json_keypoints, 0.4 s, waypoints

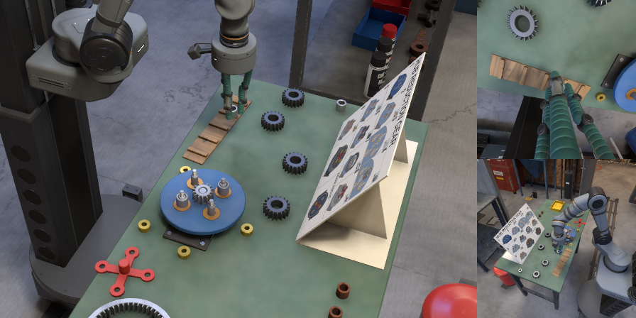R 446 4 93, 0 1 -100, 84 -54 0, 25. Base. Camera 854 -1175 1135, -22 68 -70, 94 34 3
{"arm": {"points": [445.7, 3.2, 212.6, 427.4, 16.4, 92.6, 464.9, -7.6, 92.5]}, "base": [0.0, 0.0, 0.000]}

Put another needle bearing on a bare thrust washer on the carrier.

{"arm": {"points": [441.4, -154.6, 232.1, 425.3, -143.9, 112.1, 457.8, -164.8, 112.1]}, "base": [0.1, -0.2, 0.000]}
